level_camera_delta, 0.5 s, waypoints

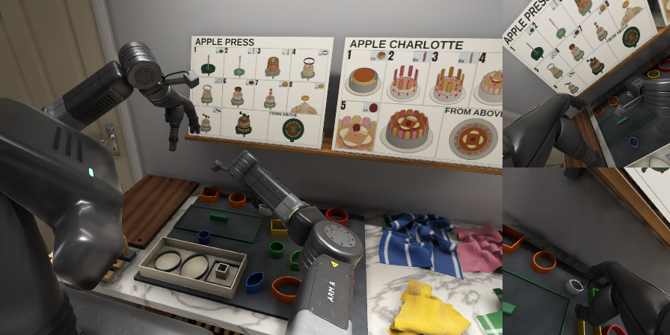R 18 547 785, 5 99 11, 41 -12 90, 36, tips 15 21 124, 24 72 125, 6 72 126, -10 40 66, -21 39 59. L -178 300 716, 0 100 0, -30 0 -95, 96, tips 15 12 123, 23 -106 124, 6 -106 125, -10 -40 66, -21 -39 60. Base. Camera 1505, -1 48 88, 100 2 0

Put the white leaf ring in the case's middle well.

R519522543502501499501t500499500r500500499l500500500 L500500500500500500500t500500500i500500500r500500500l500500500 B500500500
